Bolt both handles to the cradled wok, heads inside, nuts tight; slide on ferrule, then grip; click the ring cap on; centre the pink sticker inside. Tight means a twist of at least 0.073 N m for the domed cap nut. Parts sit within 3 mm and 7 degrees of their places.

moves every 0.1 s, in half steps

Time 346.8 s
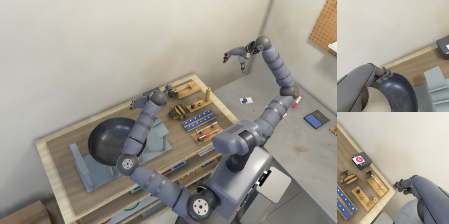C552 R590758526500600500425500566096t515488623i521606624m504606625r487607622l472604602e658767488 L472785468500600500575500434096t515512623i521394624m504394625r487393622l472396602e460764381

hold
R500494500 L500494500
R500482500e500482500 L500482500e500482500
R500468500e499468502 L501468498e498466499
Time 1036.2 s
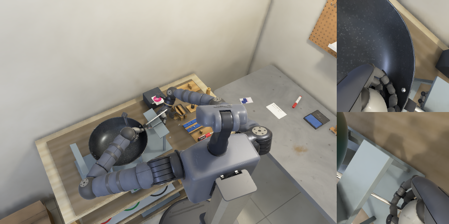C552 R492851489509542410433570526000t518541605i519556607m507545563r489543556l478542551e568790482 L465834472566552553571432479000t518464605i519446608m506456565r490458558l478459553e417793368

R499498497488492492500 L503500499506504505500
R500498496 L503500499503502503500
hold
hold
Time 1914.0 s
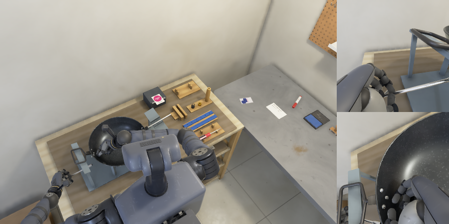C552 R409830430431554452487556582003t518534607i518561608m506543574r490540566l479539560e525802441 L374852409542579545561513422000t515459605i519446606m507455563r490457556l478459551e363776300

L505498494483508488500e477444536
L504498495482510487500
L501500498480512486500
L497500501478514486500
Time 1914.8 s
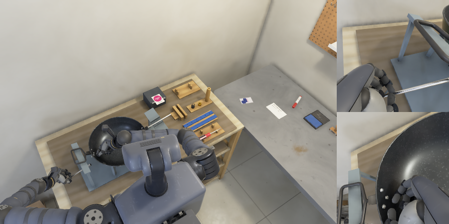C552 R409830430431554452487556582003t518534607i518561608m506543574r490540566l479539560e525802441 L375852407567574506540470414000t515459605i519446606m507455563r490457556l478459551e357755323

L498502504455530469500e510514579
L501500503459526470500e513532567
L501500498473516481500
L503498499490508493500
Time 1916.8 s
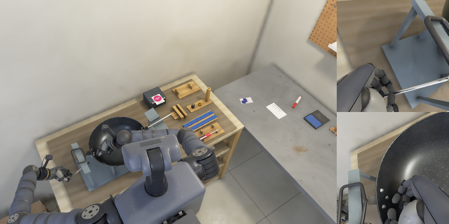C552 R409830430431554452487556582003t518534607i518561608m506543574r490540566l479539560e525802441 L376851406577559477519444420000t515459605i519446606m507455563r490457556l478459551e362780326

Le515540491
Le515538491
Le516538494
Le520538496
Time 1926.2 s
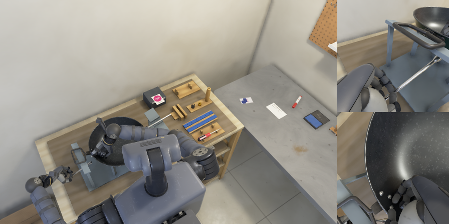C552 R404830429429548449522584549004t518533606i518561607m506543574r490540566l479539560e512801438 L376851408563577503517490402000t520459605i519445607m507455563r490457556l478459551e396822320

hold
R501500498
hold
Lt499478483i508529468
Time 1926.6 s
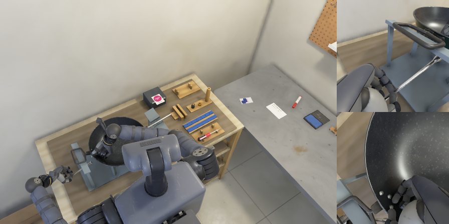C552 R404831428429548449522584549004t518533606i518561607m506543574r490540566l479539560e512801438 L376851408563578503517490402000t520459605i519445607m507455563r490457556l478459551e396822321

hold
hold
hold
hold
Rt500501500
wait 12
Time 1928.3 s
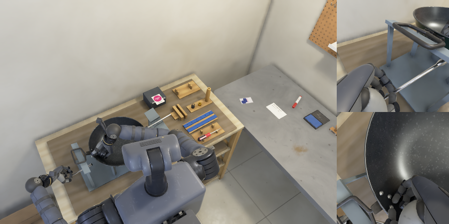C552 R404831428429548449522584549003t518534606i518561607m506543574r490540566l479539560e512801438 L376851408563578503517490402000t518458605i519444607m507455563r490457556l478459551e396822321

L500500500496496498500
L500500500495494498500
L501500498495490498500
L499500497493488497500
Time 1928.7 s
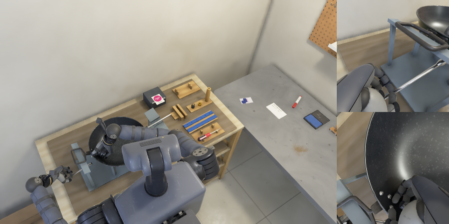C552 R404831428429548449522584549003t518534606i518561607m506543574r490540566l479539560e512801438 L376851408564577503521487403000t518458605i519444607m507455563r490457556l478459551e397823320

L499498497493488497500
L498498499492490499500
L500500500492490499500
L501500498493488497500
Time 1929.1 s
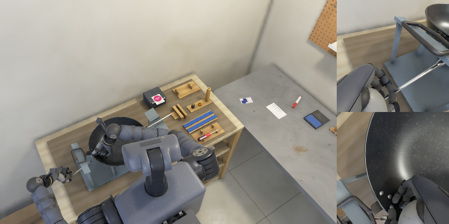C552 R404831428429548449522584549003t518534606i518561607m506543574r490540566l479539560e512801438 L376851408565576504529480406000t518458605i519444607m507455563r490457556l478459551e397823320

L501500498491488496500
L501498498493490497500
L500498500495492498500
Rt500499500 L502498501495494498500
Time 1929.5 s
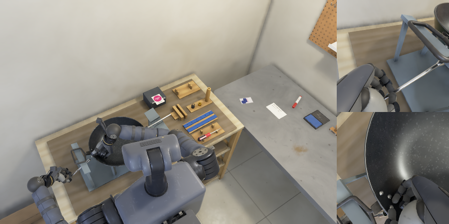C552 R404831428429548449522584549003t518534606i518561607m506543574r490540566l479539560e512801438 L376851407566575505536475410000t518458605i519444607m507455563r490457556l478459551e398823319

L505496502
L507496503500498500500
L505496502
L505496504
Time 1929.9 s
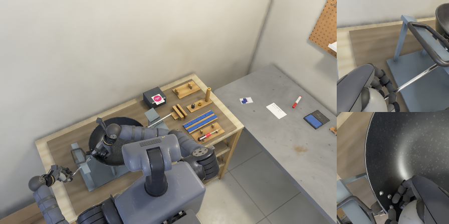C552 R404831428429548449522584549004t518533606i518561607m506543574r490540566l479539560e512801438 L377850408567574506537473411000t518458605i519444607m507455563r490457556l478459551e398823319

hold
hold
hold
L502498501
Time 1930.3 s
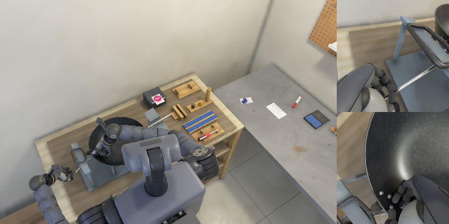C552 R404831428429548449522584549004t518533606i518561607m506543574r490540566l479539560e512801438 L377850409567574506537473411000t518458605i519444607m507455563r490457556l478459551e398823320

L504496502
L505496504
L505498504
L504498502
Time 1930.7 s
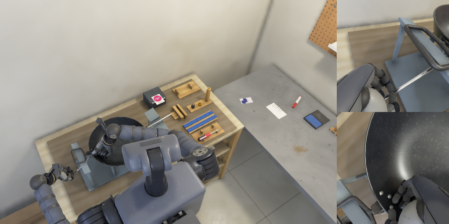C552 R404831428429548449522584549004t518533606i518561607m506543574r490540566l479539560e512801438 L378850409567574506537473411000t518458605i519444607m507455563r490457556l478459551e398824320

L504496502
hold
L504498502
L504498502
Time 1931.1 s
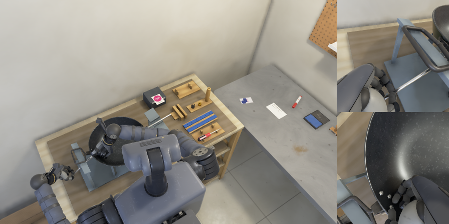C552 R404831428429548449522584549004t518533606i518561607m506543574r490540566l479539560e512801438 L379849410567574506537473411000t518458605i519444607m507455563r490457556l478459551e399824320

hold
hold
hold
Li508530469
R498500499
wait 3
R499502497i500500501
hold
Rt500500501
Ri499500501
hold
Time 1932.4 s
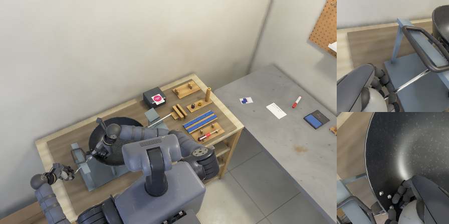C552 R404831429428548450522584549003t518533607i518560608m506543574r490540566l479539560e512801438 L379849410567574506537473411000t518458605i519444607m507455563r490457556l478459551e399824320

hold
R499500497
R500500496
Rt499501500
L500498500
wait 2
Rt500499500
hold
Rt500503500i500496501
R497502497t501504500i501495500
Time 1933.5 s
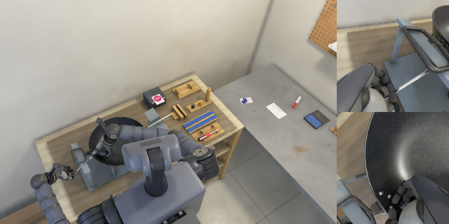C552 R404831428428549450522584549001t517535606i518559608m506543574r490540566l479539560e512801438 L379849410567574506537473411000t518458605i519444607m507455563r490457556l478459551e399824320

Ri501495500
Rt501498500i501495500
Ri500495500
Rt500500499i500499499
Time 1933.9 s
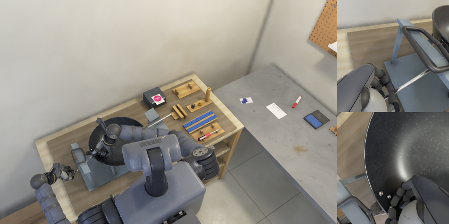C552 R404831429428549450523584549000t518534607i519553608m506543574r490540566l479539560e512802438 L379849410567574506537473411000t518458605i519444607m507455563r490457556l478459551e399824320

Rt500504498i500499499m500500498r500500498l500501498
R498500495t500506497i500499498m500500497r500500497l500500497
Ri500497499m500500497
Rm500500497r500500497l501500497
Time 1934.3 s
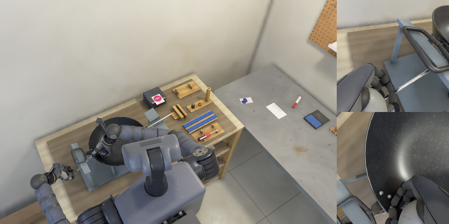C552 R404831428428549450522584549000t517535606i519555607m506543571r490540563l479539557e512802438 L379849410567574506537473411000t518458605i519444607m507455563r490457556l478459551e399824320

Ri501496499m500500497r500500497
Rm500500497l501501498
Rm500500497r500500497l500500498
hold
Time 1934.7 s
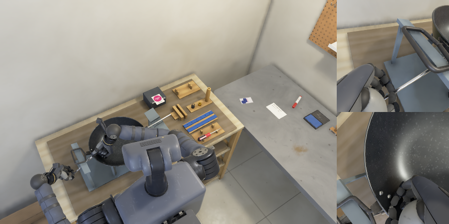C552 R404831428428549450522584549000t517535606i519555607m506543567r490540560l479540554e512802438 L379849410567574506537473411000t518458605i519444607m507455563r490457556l478459551e399824320

Rm500500497r500501497l500500498
R497500497498500499500 L502498501502500501500
R497500497490506493500 L504498502512494508500
R498500495480512486500m500501498r499501499l500501499 L504498502521486516500
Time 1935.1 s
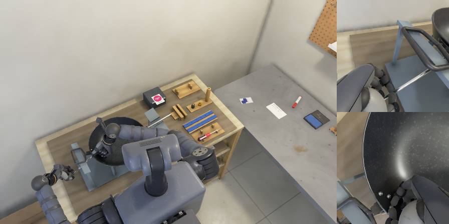C552 R404831428429549450527586544000t517535606i519554607m506544565r490541558l479540552e511801438 L379849410563576512541480411000t518458605i519444607m507455563r490457556l478459551e400824319

R498500495477516483500 L504498500527482519500
R498500495475516482500 L505498498529482519500e559526465
R498500495475516482500t501505498m500501499r500501499l500501499 L504498500529484519500
R498500495475514482500 L504498500527484519500
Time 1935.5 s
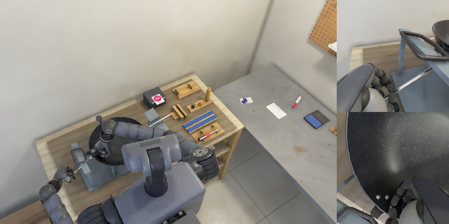C552 R404830428429549450542587525000t517535606i519555607m506545563r490542557l478541551e506800437 L379849411549580535554504416000t517458605i519444607m507455563r490457556l478459551e412829311

R497500497475514482500 L504498500527482519500
R498500495473516481500 L504498500529482519500
R500500496472516483500 L504498500529482519500e556506468
R497500497474516484500 L506500501529482519500e541500462
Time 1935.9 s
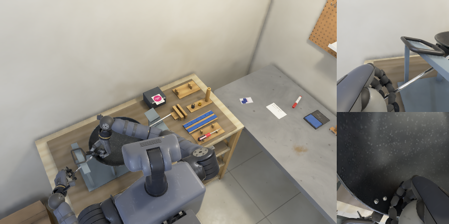C552 R404830428429548448555583503000t517535606i519554607m506545563r490542556l478542551e502799435 L378849411532576556562528427000t517458605i519444607m507455563r490457556l478459551e424832305

R497500497475516482500 L506500501529484519500
R497500497477514483500 L504498500529484519500e531496466
R497500497485510489500 L504498502528482521500e514490460
L505498502528482521500
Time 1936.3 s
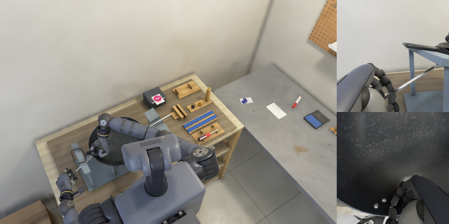C552 R404830428429549449563577487000t517535606i519554607m506545563r490542556l478542551e498797434 L378849412513566574565551443000t517458605i519444607m507455563r490457556l478459551e430831297

L505498502527484519500
L505498502523484517500e414464448
L505502498515488511500e412464461
L503504497506496505500e457482483
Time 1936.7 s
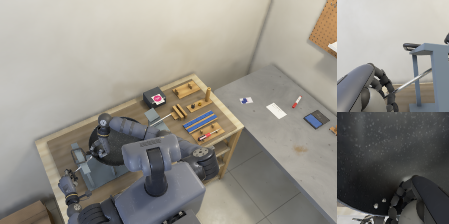C552 R404830428429549449563577487000t517535606i519554607m506545563r490542556l478542551e498797434 L378848412499556583564564458000t516458605i519444607m507455563r490457556l478459551e417825287

Le488496497
hold
hold
L501498503494504495500
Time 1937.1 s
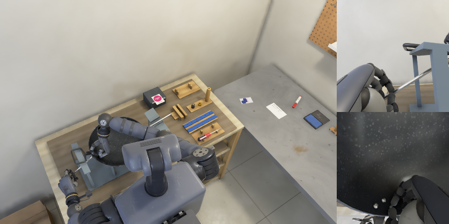C552 R404830428429549449563577487000t517535606i519555607m506545563r490542556l478542551e498797434 L377848412499556583564564457000t516458605i519444607m507455563r490457556l478459551e416824287

L503496503484510491500e600540545
L504496500480514486500e595536556
L504500500478516486500
L502500501478516486500e496506524
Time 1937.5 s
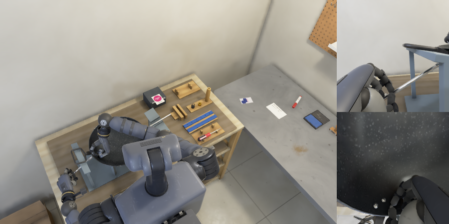C552 R404830428429549449563577487000t518535606i519555608m506545563r490542556l478542551e498797434 L378849412514567573565550443000t516458605i519444607m507455563r490457556l478459551e431831296

L499498502478514486500
L499498502478514486500
L502498501478516486500
L502496501478516486500
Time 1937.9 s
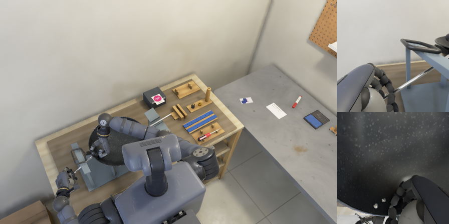C552 R404830428429549449563577487000t518535606i519555607m506545563r490542556l478542551e498797434 L378849412529575560563532429000t516458605i519444607m507455563r490457556l478459551e425831300

L501496503478514486500
L501498503478514486500
L501498503478516486500
L502498501478516486500
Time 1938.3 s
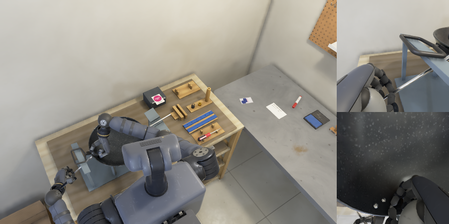C552 R404830428429549449563577487000t518535606i519555607m506545563r490542556l478542551e498797434 L379849411543579544558513420000t516458605i519444607m507455563r490457556l478459551e415829303

L502496501478516486500
L501496503479516484500
L501498503479516484500
L501498503478516486500
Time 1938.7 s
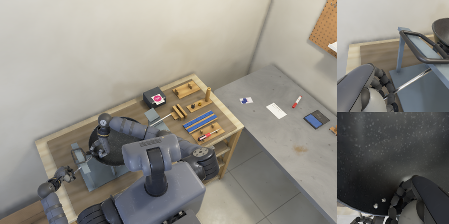C552 R404830428429549449563577487000t518535606i519555607m506545563r490542556l478542551e498797434 L379849411556579526549493413000t516458605i519444607m507455563r490457556l478459551e404826309

L502496501478516486500
L502496501480516486500
L501498503481514485500
L501498503485510489500
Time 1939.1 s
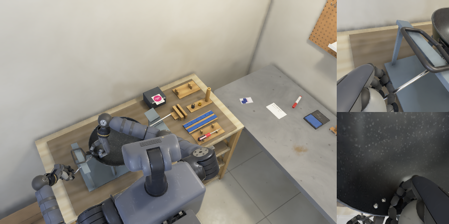C552 R404830428429549449563577487000t518535606i519555607m506545563r490542556l478542551e498797434 L379849410566575508539475411000t516458605i519444607m507455563r490457556l478459551e396822316

hold
hold
L503498499512496508500
L503498499523488517500
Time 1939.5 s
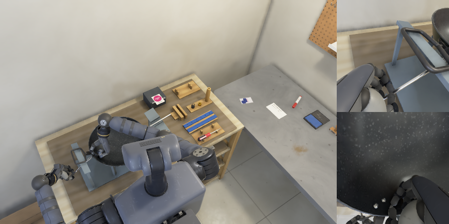C552 R404830428429549449563577487000t517535606i519555607m506545563r490542556l478542551e498797434 L379849410564576512541479411000t516458605i519444607m507455563r490457556l478459551e396822316

L505498498527484519500
L503498497529484519500
L503498499529482519500
L503498499529482519500
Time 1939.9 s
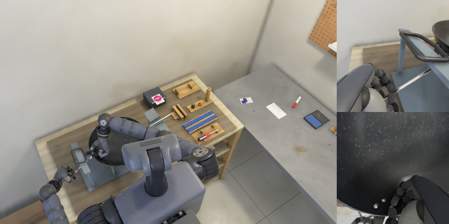C552 R404830428429549449563577487000t517535606i519555607m506545563r490542556l478542551e498797434 L379849411549580535554503416000t516458605i519444607m507455563r490457556l478459551e406826307

L504500500529484519500
L504500500528484521500
L503498499528482521500
L503498499529482519500
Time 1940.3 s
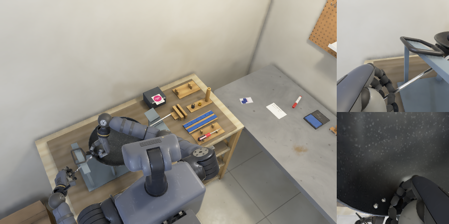C552 R404830428429549449563577487000t517535606i519555608m506545563r490542556l478542551e498797434 L378849411532576556563528427000t516458605i519444607m507455563r490457556l478459551e419830301

L503500499529484519500
L504500500528484521500
L504500500528484521500
L504498500529484519500
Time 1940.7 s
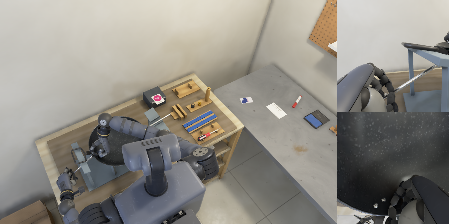C552 R404830428429549449563577487000t517535606i519555607m506545563r490542556l478542551e498797434 L378849412513566574565550443000t516458605i519444607m507455563r490457556l478459551e429830296

L504498502527484519500
L504500502525484518500e419466450
L503502499517488512500e412464461
hold
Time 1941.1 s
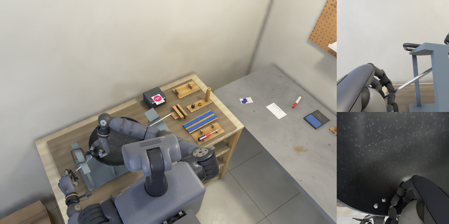C552 R404830428429549449563577487000t517535606i519555607m506545563r490542556l478542551e498797434 L377848412500556583564564458000t516458605i519444607m507455563r490457556l478459551e417825287

L503500499
L503500499499500502500
hold
hold
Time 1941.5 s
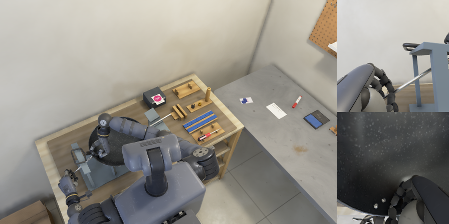C552 R404830428429549449563577487000t517535606i519555608m506545563r490542556l478542551e498797434 L378848412499556583564564458000t516458605i519444607m507455563r490457556l478459551e416824287

L502500501505496504500
L502500501513492510500
L502500501518490515500
L503500499518488515500
